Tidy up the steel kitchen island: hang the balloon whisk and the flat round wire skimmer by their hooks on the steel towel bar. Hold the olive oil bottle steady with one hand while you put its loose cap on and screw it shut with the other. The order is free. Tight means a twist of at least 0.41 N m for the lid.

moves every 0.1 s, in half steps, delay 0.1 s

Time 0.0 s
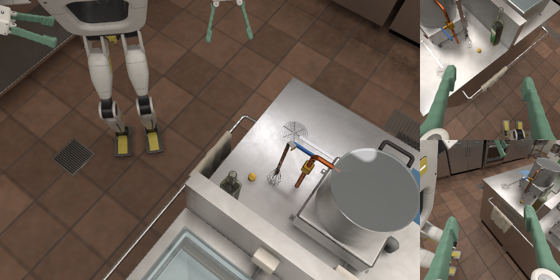C562 R384743472587547514530470410124e261755469 L522758480508574434400504493124e518679605

hold
L503502498498500501500
L508508497497502502497e529526504
L519516492492506503500e561558512
L533526485487508506491e583590517
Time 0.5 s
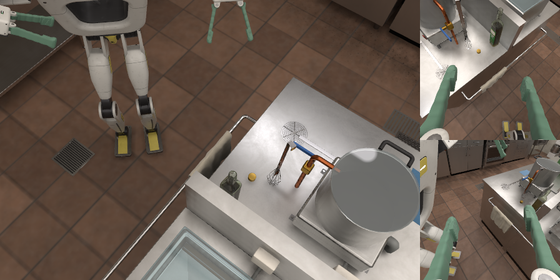C562 R384743472587547514530470410124e261755469 L522760479506573432400503494121e521682605

L545540477484510508500e588604513
L553552467481510511487e578602505
L556558458479506509500
L555562449483502507483
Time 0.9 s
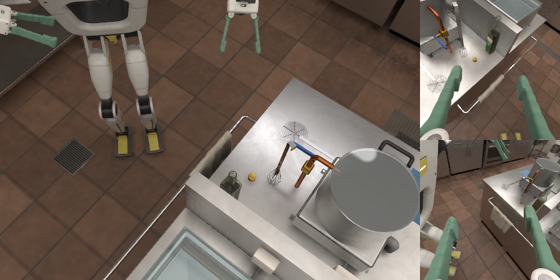C562 R384743472587547513530470410124e261755469 L533769474496564423400496501100e538702608

L554562440487496506500
L554562433490490507481
L549562426493482504500
L544560422498478501481
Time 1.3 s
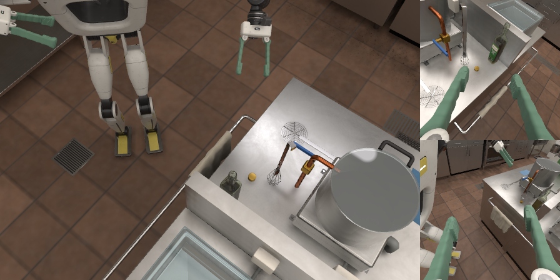C562 R384743472587547513530470410124e261755469 L544782460496557418400491498075e551717600

L537554422503474501500
L531546424506472498500
L527538429508472497486
L523532437508474497500
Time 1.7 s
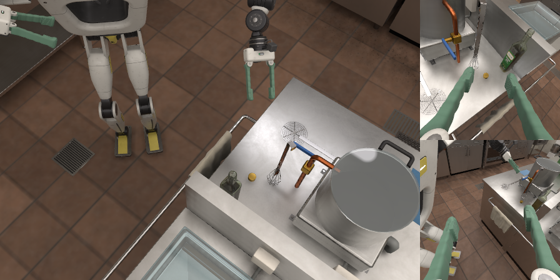C562 R384743472587548513530470410124e261755469 L551794444510559420402491481059e561732581

L521528445509476499500
L519524446511478498500e503612392
L518520445513478498500
L517518443513478498500
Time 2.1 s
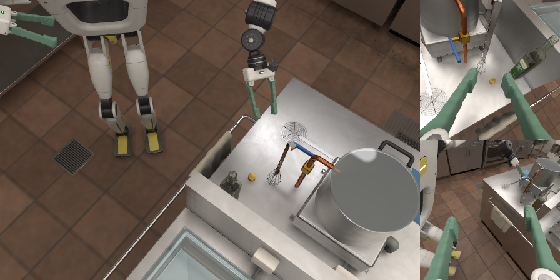C562 R384743472587548513530470410124e261755469 L556800432522564427406493466047e565755560

L519520442516478499500
L518520440518480498497e463534373
L514514449516484499500e468506399
L512506468510488501500e478492435
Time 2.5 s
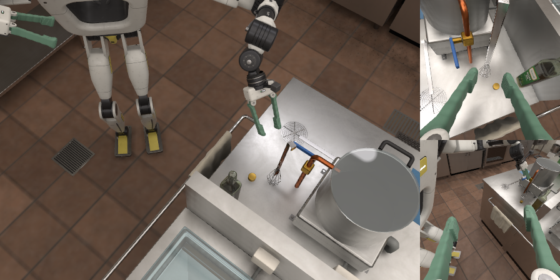C562 R384743472587548514530470410124e261755469 L559805419531572438412498453047e559768534

L507500486504494499500e489494469
L503500498502498499500e497496488
L504498502
hold
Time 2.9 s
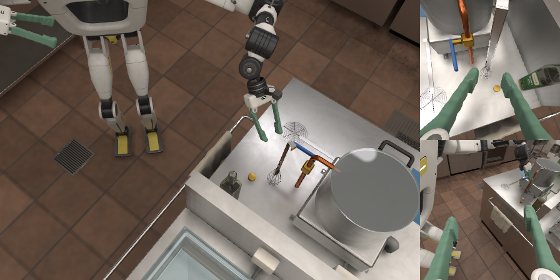C562 R384743472587547514530470409124e261755469 L560805416533574442413500450044e556767525

L502498499
hold
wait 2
L502502496
L505504489e499492496
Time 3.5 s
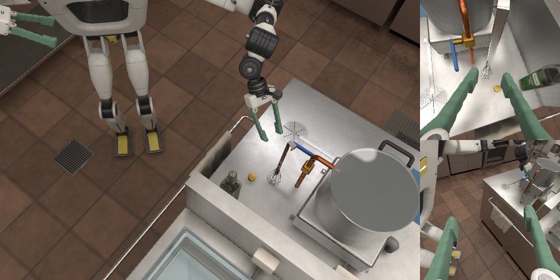C562 R384743472587547514530470410124e261755469 L560805416534574442413500450044e556767525

L511506481e498486494
L517506474500500500497e498486489
L519510468e494494484
L520514462500500500495e491502479
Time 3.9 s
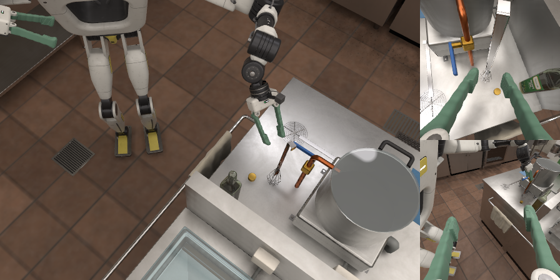C562 R384743472587547514530470410124e261755469 L563806412534574442414500450044e556764524

L523510458
L524512460
L522512464
L519510471497500499497
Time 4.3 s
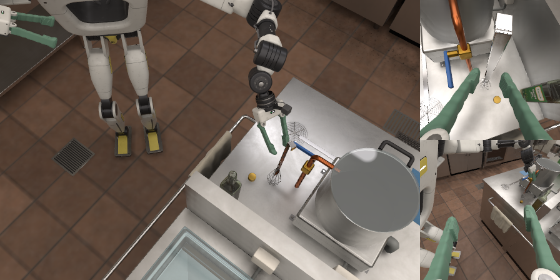C562 R384743472587547514530470410124e261755469 L567809404533575443414500450039e553765518

L512506478
L507504488
L504500495
hold
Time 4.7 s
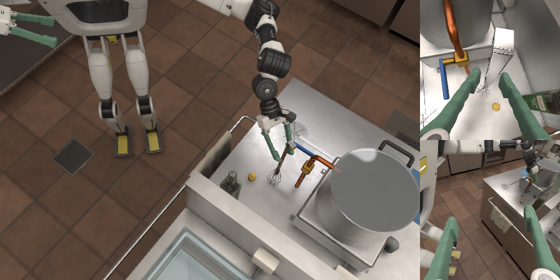C562 R384743472587547514530470410124e261755469 L570810399533574442414500450036e552765516

hold
L500500500500498500464
hold
L499500498500500500500
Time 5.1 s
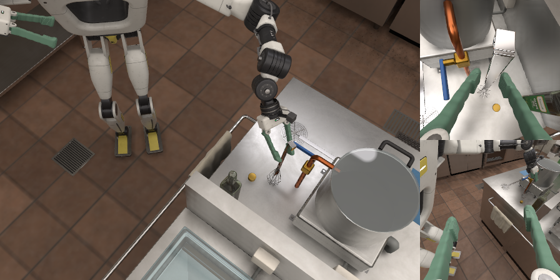C562 R384743472587547514530470410124e261755469 L571810399534574442414500449036e552765515

hold
L500500500
hold
hold
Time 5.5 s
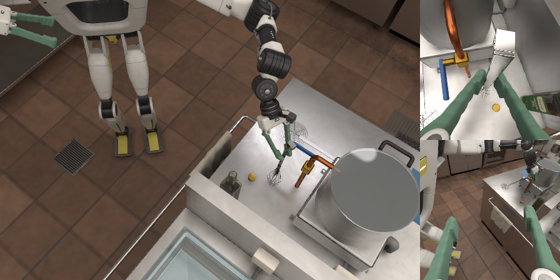C562 R384743472587547514530470410124e261755469 L571811398534574442414500449017e552765515

hold
hold
hold
L498494501
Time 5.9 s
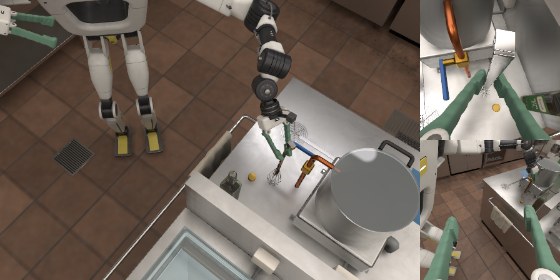C562 R384743472587547514530470410124e261755469 L571811398534574442414500449016e552765515

L495486503
L487472506
L479462509
L463456513
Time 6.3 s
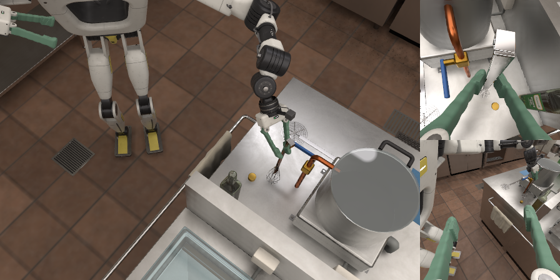C562 R384743472587547514530470410124e261755469 L569807399534574442414500449016e552764515

L441458513e497476488
L421464512e494466484
L408472513e494454480
L405482513e490452478
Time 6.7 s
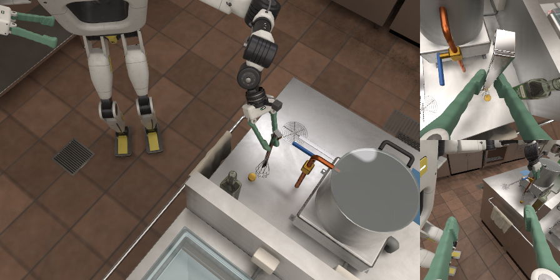C562 R384743472587547514530470410124e261755469 L555798402534574442414500449016e551760513

L410490512e489448476
L408490511500498500500e481432472
L404502514e475426466
L397500511e468424463
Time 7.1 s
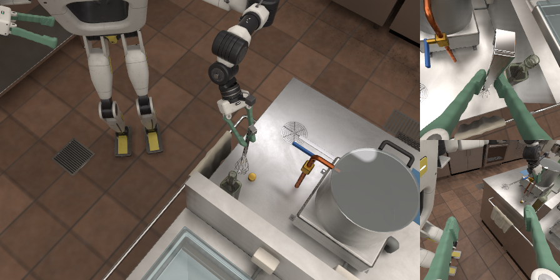C562 R384743472587547514530470410124e261755469 L535796405535573442414500449016e549748508

L395514512e458432456
L397516511500498500500e447436449
L400526512e436446444
L399530510e428450442
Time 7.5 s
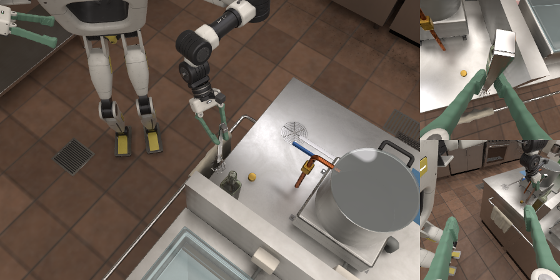C562 R384743472587547514531470410124e261755469 L513799407535573442415500448016e540733499

L398536506500498500500e416452439
L402546505502496499500e403450437
L406548503e393454441
L410554502500496500500e384462445
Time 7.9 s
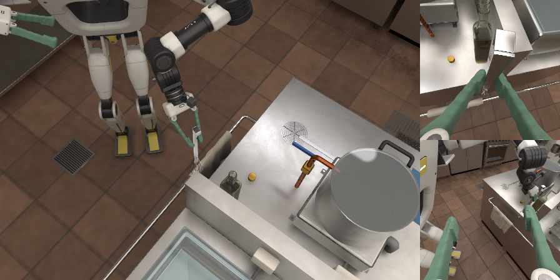C562 R384743472587547514531470410124e261755469 L492808408537573442416500446016e523723486

L415562502500494500500e376472448
L420564498500494500500e377494452
L423570496500494500500e393528456
L428574493500492500500e406552460
